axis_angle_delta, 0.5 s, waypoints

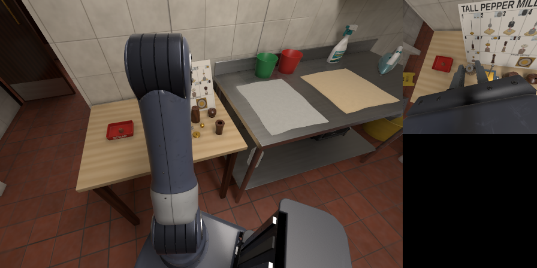R 379 -501 302, 62 -35 -70, -50 -87 0, 26. Camera -32 79 745, 23 -62 -75, -93 -35 0

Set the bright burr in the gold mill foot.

position: -2.5 -4.6 -1.1; gripper: 0.0
